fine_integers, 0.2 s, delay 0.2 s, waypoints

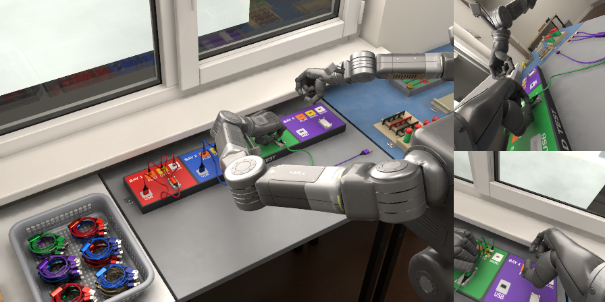R 638 -37 108, 13 40 -91, 99 0 14, 5, tips 18 32 107, 18 62 108, 7 43 75, -10 40 66, -22 39 60. L 592 92 37, 17 -41 -90, 1 91 -41, 0, tips 16 -41 103, 20 -51 105, 6 -44 63, -10 -43 56, -22 -42 51. Base. Camera -456 890 1160, 64 -39 -67, -52 -86 0
63779,-3722,10770,-20149,-20738,-5747,530,1772,3226,10654,1823,6188,10809,665,4323,7457,-997,4009,6580,-2164,3923,5984,59153,9171,3725,-367,29018,-6255,0,1640,-4118,10329,1955,-5143,10475,626,-4423,6302,-1009,-4266,5639,-2196,-4160,5110,0,0,0

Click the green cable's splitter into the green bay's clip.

63833,-3766,10686,-20264,-20659,-5802,505,1731,3309,10560,1817,6202,10816,664,4324,7467,-998,4011,6586,-2142,3924,5993,59153,9171,3525,-409,29330,-5892,0,1743,-3779,10429,2060,-5431,10767,631,-4610,6114,-1012,-4360,5470,-2197,-4248,4945,1,5,0
